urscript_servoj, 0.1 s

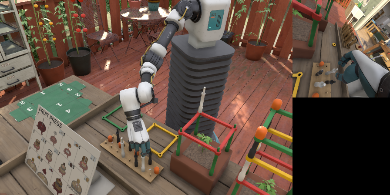R joints 33 43 58 51 -63 -26, 529 -576 162, 0 1 -100, 100 3 0, 27, tips 15 26 125, 24 68 125, 6 68 125, -10 40 66, -21 39 60. Torso joints 399. Base. Camera 1103 -754 869, -76 26 -59, 32 95 0
servoj([0.5786, 0.7520, 1.0071, 0.8936, -1.1053, -0.4542])
rq_move(182)
set_thumb([0.015, 0.026, 0.125])
set_index([0.024, 0.068, 0.125])
set_middle([0.006, 0.068, 0.125])
set_ring([-0.010, 0.040, 0.066])
set_little([-0.021, 0.039, 0.060])
set_torso([0.399])
set_base([0.000, 0.000, 0.0000])

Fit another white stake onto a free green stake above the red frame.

servoj([0.6060, 0.7048, 0.8705, 0.8871, -1.0192, -0.5481])
rq_move(181)
set_middle([0.006, 0.069, 0.125])
set_base([0.000, 0.000, 0.0002])
